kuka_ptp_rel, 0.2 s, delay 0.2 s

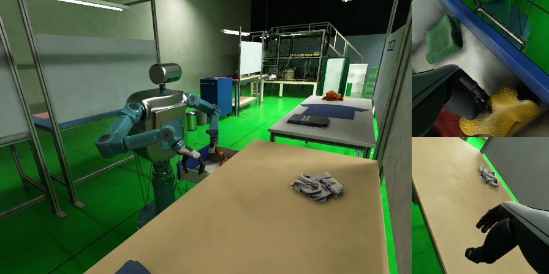R joints 66 61 -52 110 69 -66 13, 535 -264 923, 0 0 -100, 86 50 0, 47, tips 15 16 124, 21 78 125, 4 78 125. L joints 20 66 -52 131 44 -79 -30, 266 320 717, -1 60 -80, -2 80 60, 3, tips 14 -29 125, 21 -47 125, 4 -47 124. Torso joints 249. Base. Camera 1155 -978 1435, -57 75 -34, 81 59 -3

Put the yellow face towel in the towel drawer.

R: GRIP(46.7)
L: PTP_REL {A1 0.23, A2 -3.61, A3 -1.43, A4 -1.25, A5 -2.42, A6 -1.56, A7 0.91}
L: GRIP(0.2)
